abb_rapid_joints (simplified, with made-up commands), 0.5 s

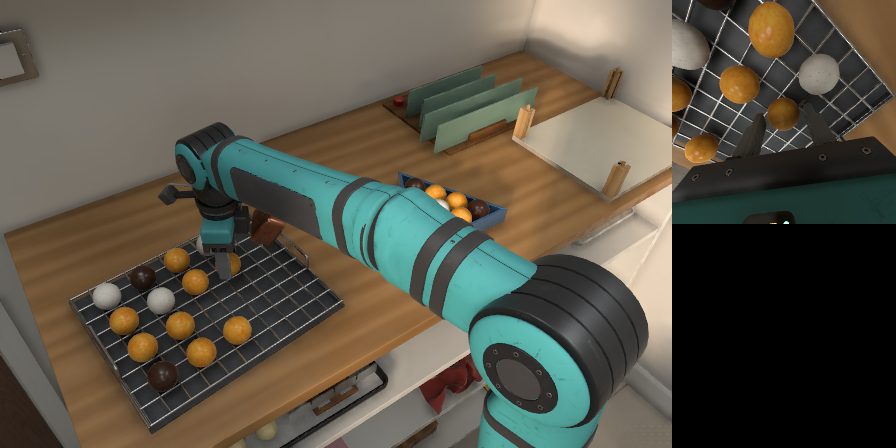R joints -13 1 104 0 75 133, 647 139 47, 0 0 -100, 87 -49 0, 53. Camera -27 336 781, 62 -38 -69, -51 -86 2
MoveAbsJ [-13.5,1.2,104.0,-0.2,74.6,132.9], v10, fine, tool0;
g_MoveTo 53.2;

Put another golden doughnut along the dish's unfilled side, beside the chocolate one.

MoveAbsJ [-13.4,1.2,104.0,-0.3,74.6,132.8], v10, fine, tool0;
g_MoveTo 42.2;
